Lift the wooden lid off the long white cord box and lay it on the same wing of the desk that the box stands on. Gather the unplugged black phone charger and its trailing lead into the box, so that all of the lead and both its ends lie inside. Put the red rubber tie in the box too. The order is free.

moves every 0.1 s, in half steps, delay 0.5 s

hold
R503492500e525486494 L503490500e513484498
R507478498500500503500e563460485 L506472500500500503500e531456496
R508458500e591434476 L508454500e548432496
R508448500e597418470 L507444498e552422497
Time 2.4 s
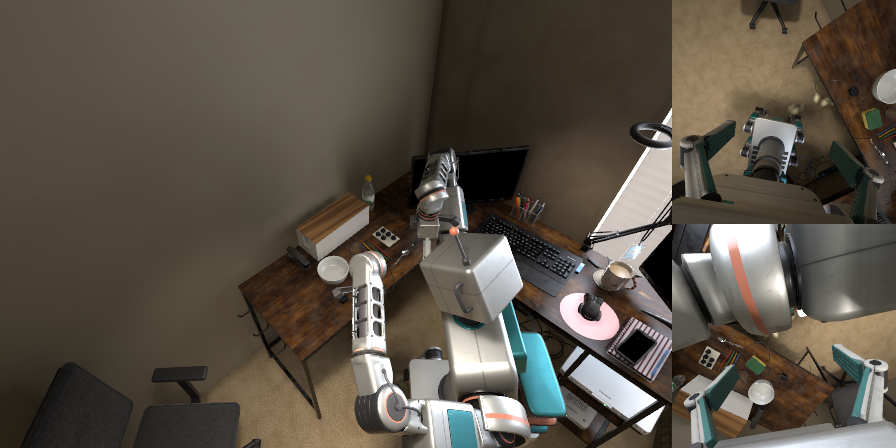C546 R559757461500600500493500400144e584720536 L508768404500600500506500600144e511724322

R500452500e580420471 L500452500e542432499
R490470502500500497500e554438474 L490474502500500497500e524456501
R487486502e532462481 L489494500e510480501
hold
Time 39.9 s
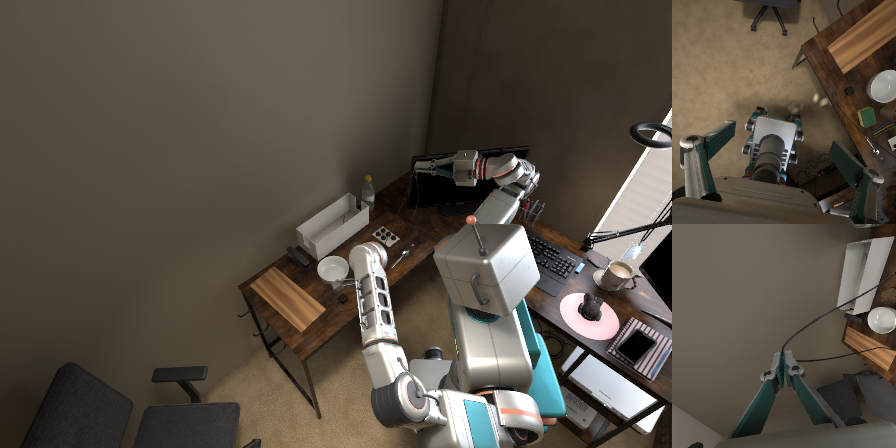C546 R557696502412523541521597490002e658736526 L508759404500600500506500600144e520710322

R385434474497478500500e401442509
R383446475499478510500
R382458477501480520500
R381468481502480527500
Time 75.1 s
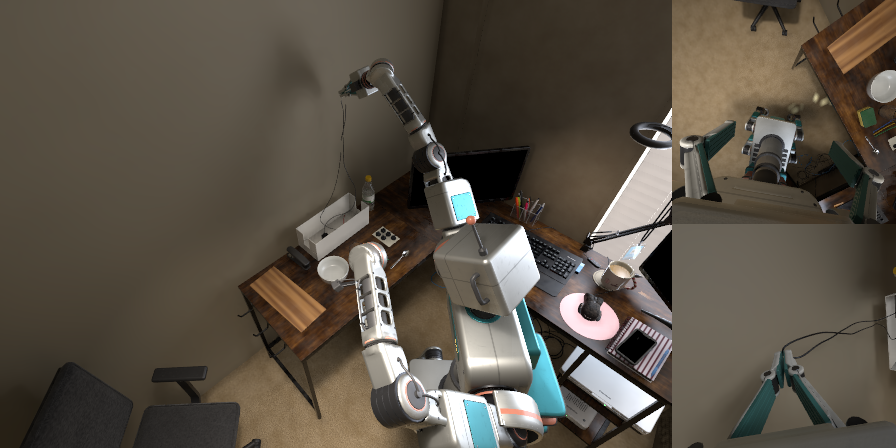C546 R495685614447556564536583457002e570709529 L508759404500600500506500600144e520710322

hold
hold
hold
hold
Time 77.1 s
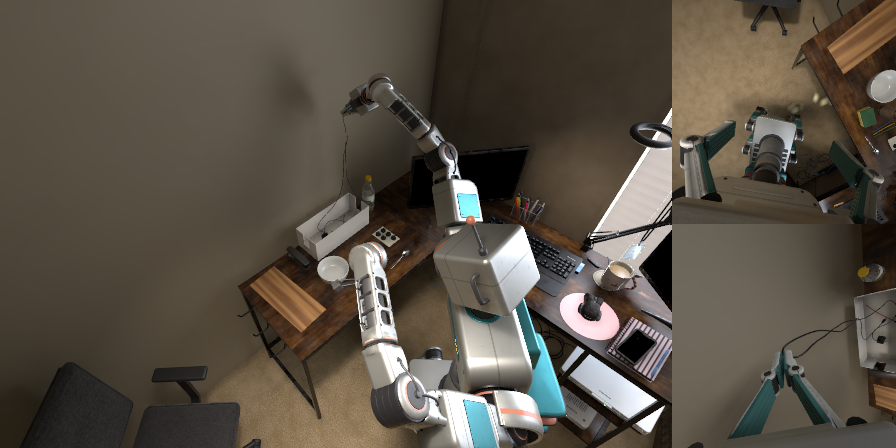C546 R496704604451566557544575450002e584718540 L508759404500600500506500600144e520710322

hold
hold
R500500500
hold
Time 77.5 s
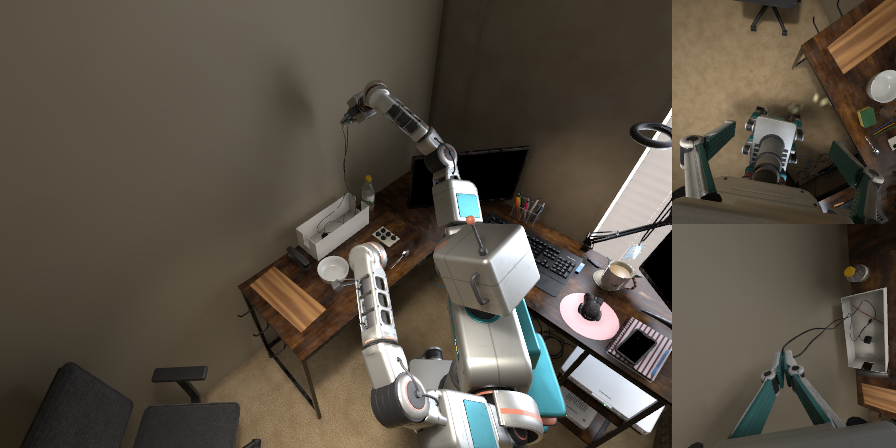C546 R494713603453571552547570447002e584721543 L508759404500600500506500600144e520710322

hold
hold
hold
hold
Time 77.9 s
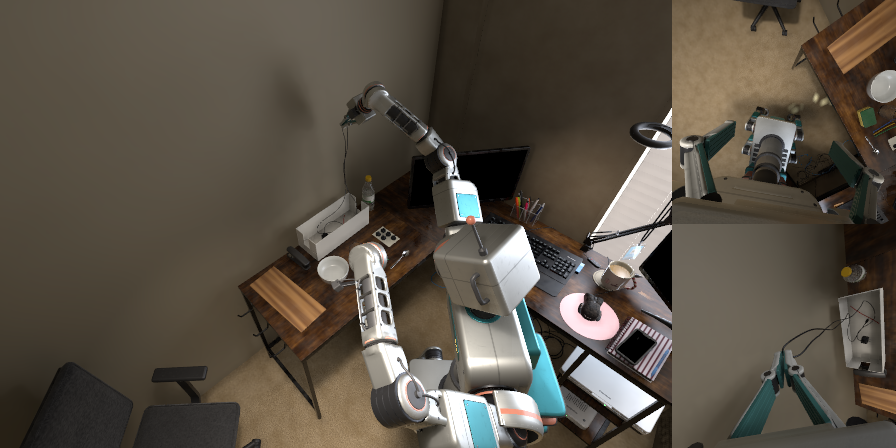C546 R494715602454572552548569446002e584722543 L508759404500600500506500600144e520710322

hold
hold
hold
R500514500499500499500e500514508
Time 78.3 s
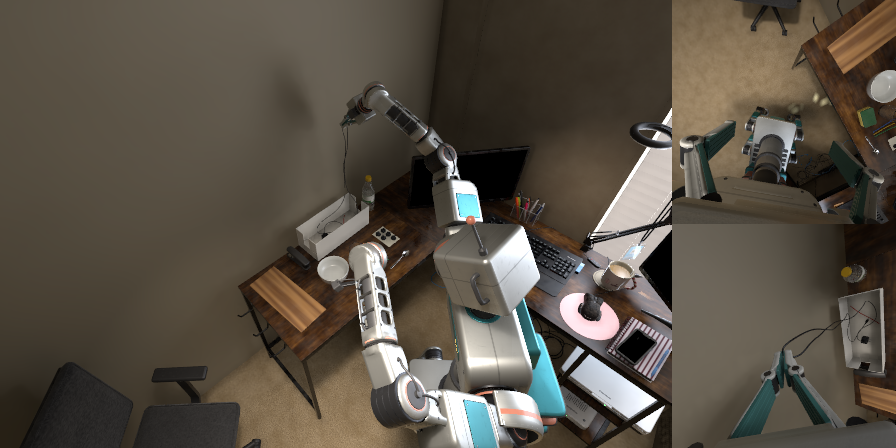C546 R494715602454572552548569446002e584722543 L508759404500600500506500600144e520710322

R500530497499498499500
R498556496497498497500
R500578494496496496500
R497592492494496495500
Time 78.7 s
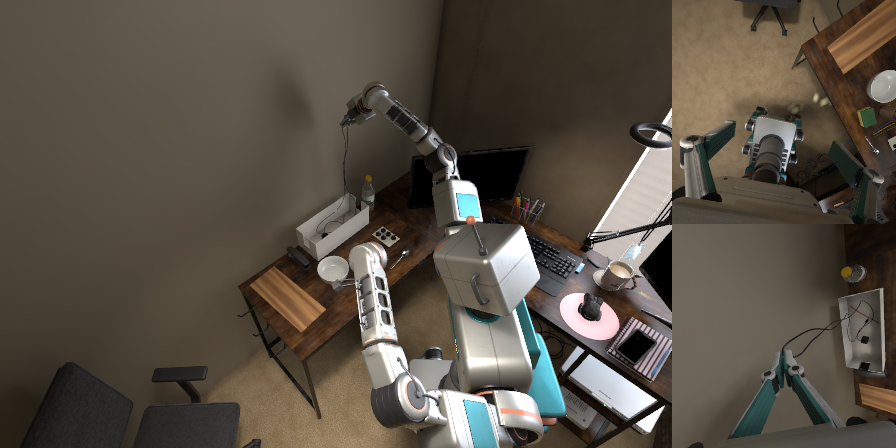C546 R494715602454572552548569446002e584722543 L508759404500600500506500600144e520710322

R495600487494496495500
R490600482494494495500
R484600476493494493500
R474596470493494493500
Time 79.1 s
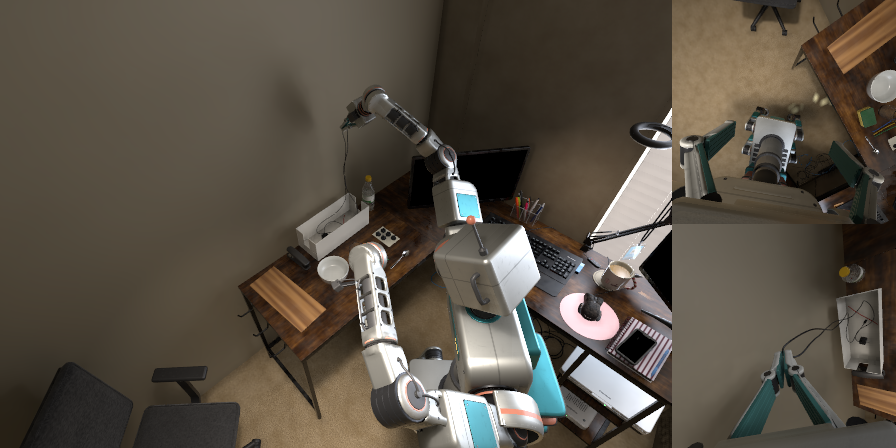C546 R494720602454573551549569446002e585724545 L508759404500600500506500600144e520710322

R465594461494494492500
R456590456493494493500
R450584451493492493500e479516505
R447582448493492493500e476512502
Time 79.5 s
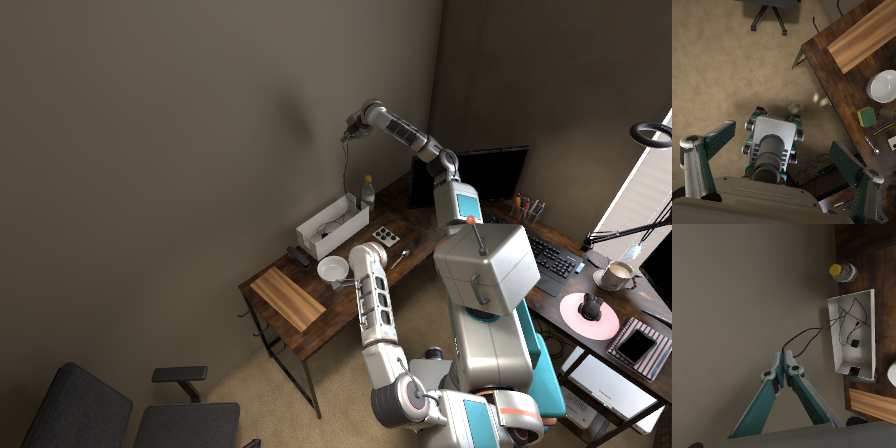C546 R493735600455575548552566445002e589733550 L508759404500600500506500600144e520710322

R444576445493492493500e472504498
R443576444493492493500e469498495
R442574445493494493500e466494493
R442576445493492493500
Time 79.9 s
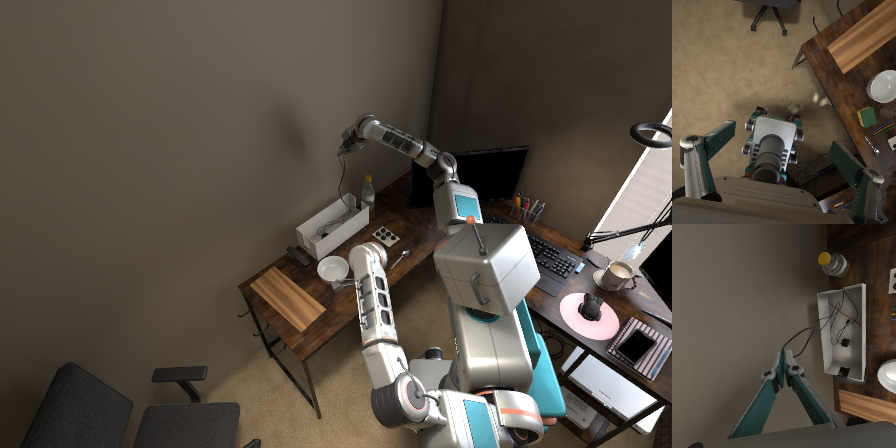C546 R488749594457578544556562445002e589739553 L508759404500600500506500600144e520710322

R442576445493492493500
R443576444493492493500
R444574445493494493500
R453562453494494495500
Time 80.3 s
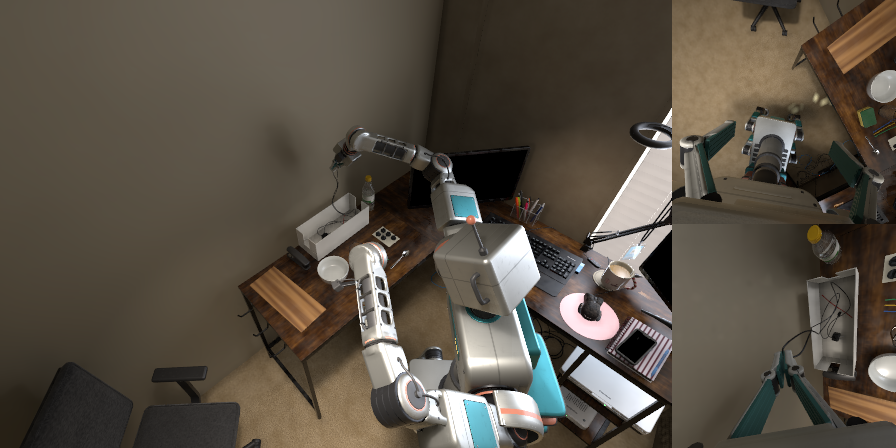C546 R479761586458582539560558445002e585740552 L508759404500600500506500600144e520710322

R464546466
R478528479496496499500
hold
hold
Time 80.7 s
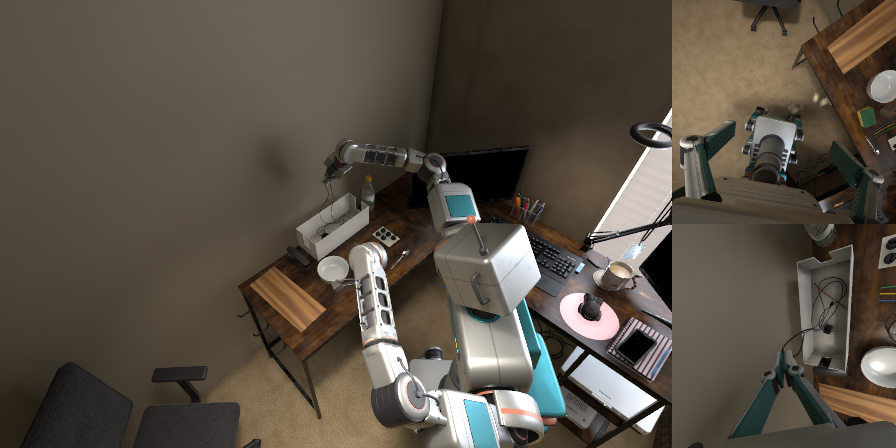C546 R470773578460585535565553445002e579738551 L508759404500600500506500600144e520710322

hold
hold
hold
R503512497
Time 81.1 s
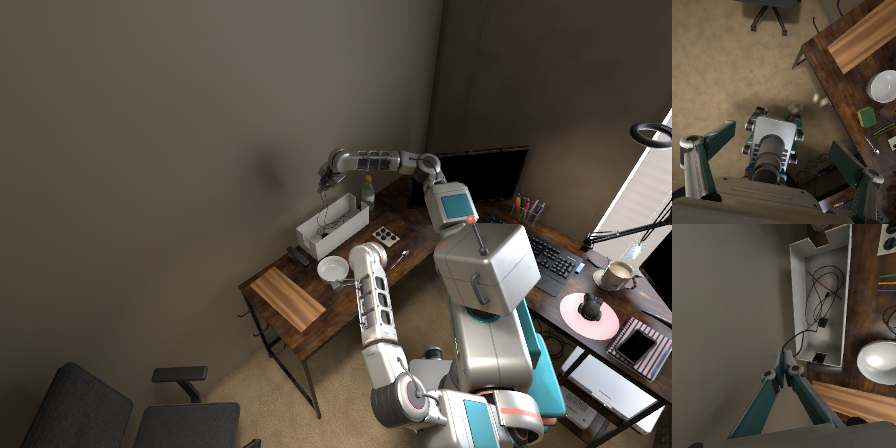C546 R464780572461586532567550446002e573737549 L508759404500600500506500600144e520710322

R504528493499502499500
R507554490498504496500
R510574490497504494500
R516588501496506493500
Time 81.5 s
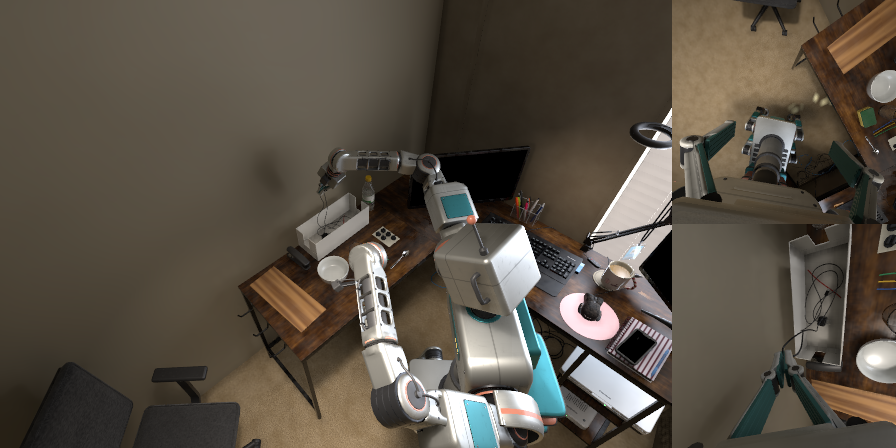C546 R464780572461587531567550446002e573737549 L508759404500600500506500600144e520710322

R523594513493510493500e508538515
R531592532491512492500
R534588543491514492500
R538584553491516492500
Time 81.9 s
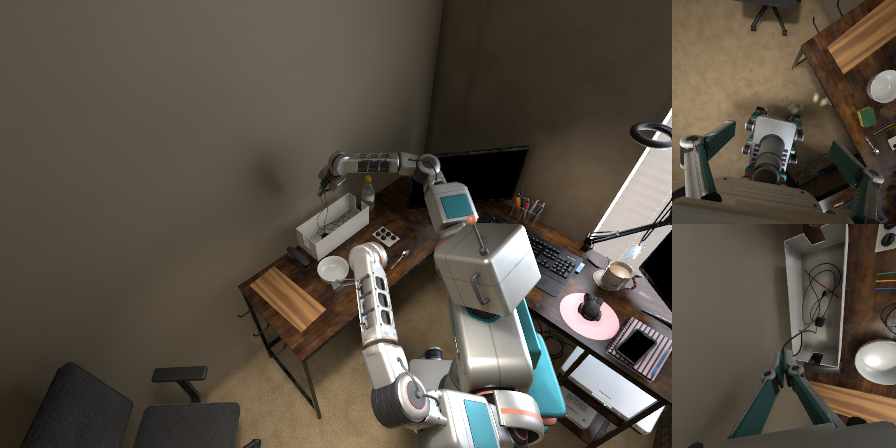C546 R465785571462587531567549445002e573738549 L508759404500600500506500600144e520710322

R540584557491516492500
R541582558491516492500
R539584558491516492500
R537586554493514493500
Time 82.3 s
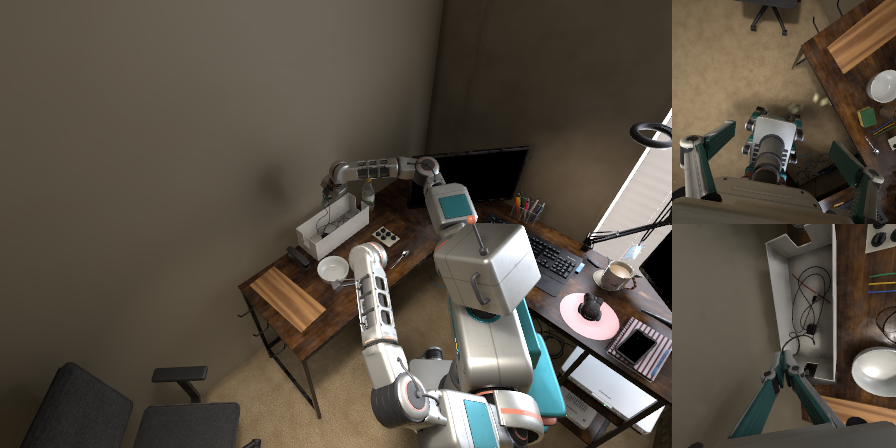C546 R468799573467590530566544440002e574743551 L508759404500600500506500600144e520710322

R533588550494512495500
R528590540496510496500
R521590530
R513592521499504499500e490528505
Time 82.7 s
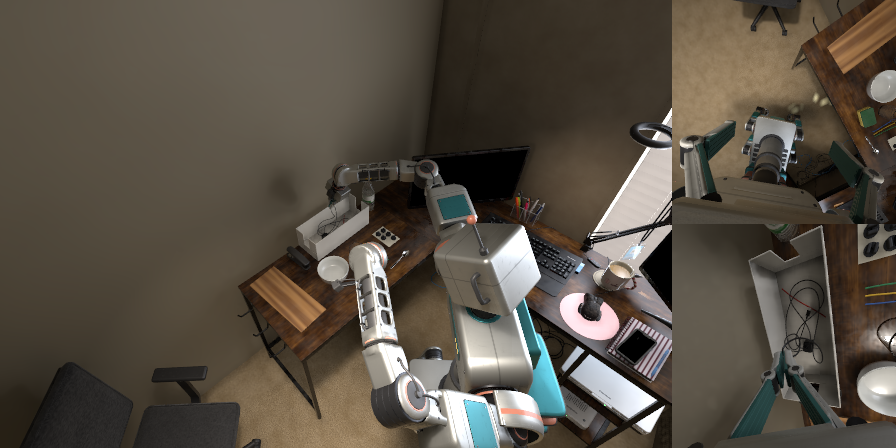C546 R474812582474592528563538432002e575748553 L508759404500600500506500600144e520710322

R509592514e487530505
R507594510e486528500
R506590508500500500500e484526499
R503578506e484524499
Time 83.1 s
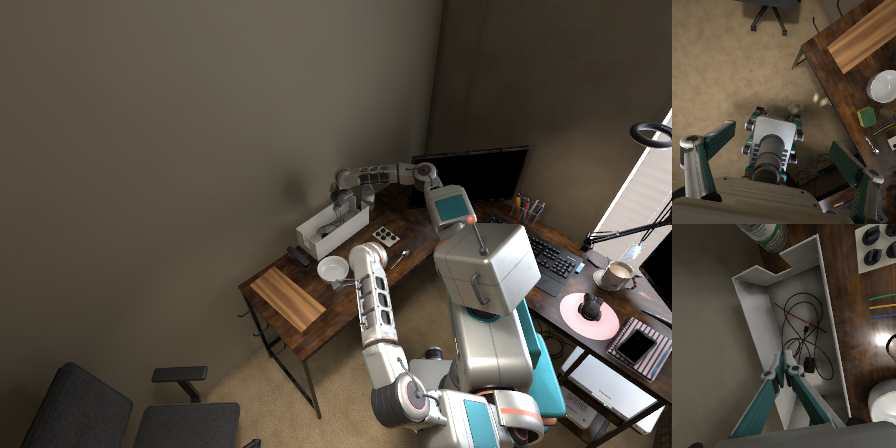C546 R479826589479594526559534427002e575752554 L508759404500600500506500600144e520710322

R502560504
R501538501
R501520501
hold
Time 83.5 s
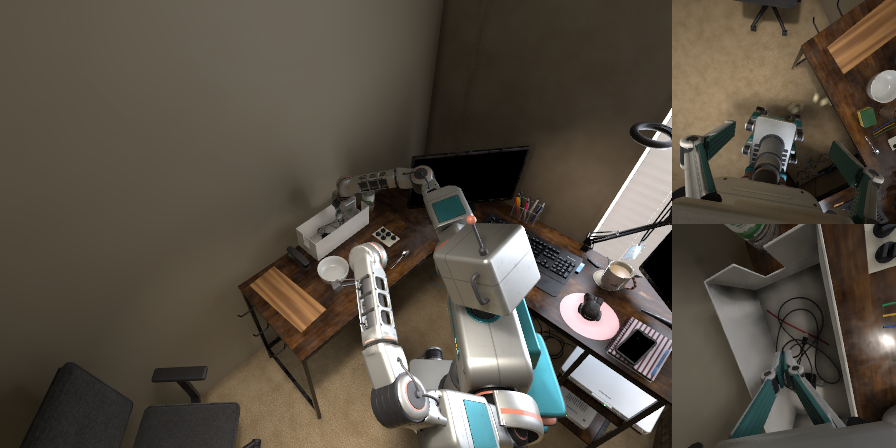C546 R480840592480594526559533426002e573756555 L508759404500600500506500600144e520710322

hold
hold
hold
R500500500
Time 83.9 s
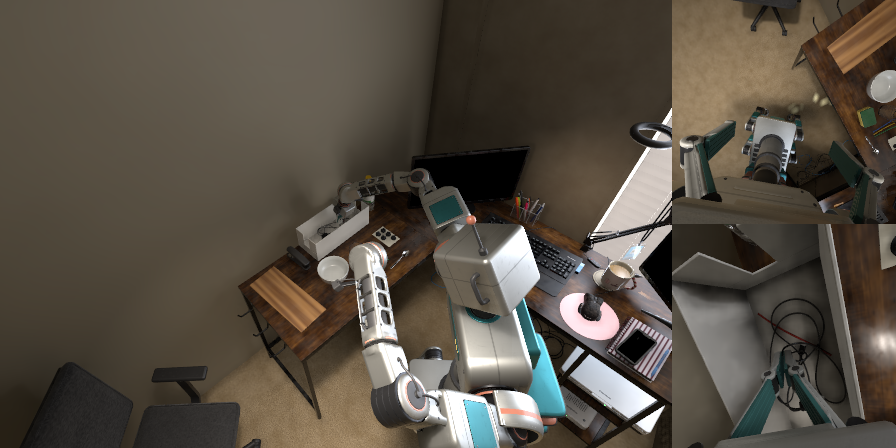C546 R481849592480594526559533426002e571759554 L508759404500600500506500600144e520710322

R500500500500500500516
hold
hold
hold
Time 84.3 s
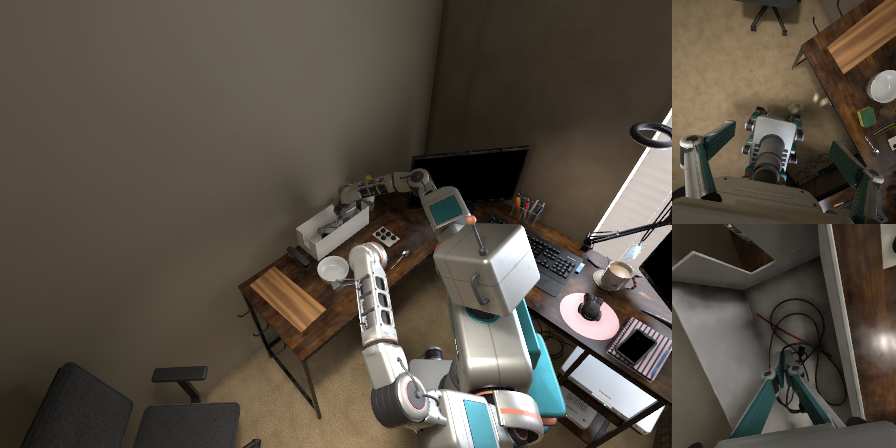C546 R481850592480594526559533426002e571760554 L508759404500600500506500600144e520710322

R500498500
R500490500
R500476497
R500450494
R500422492
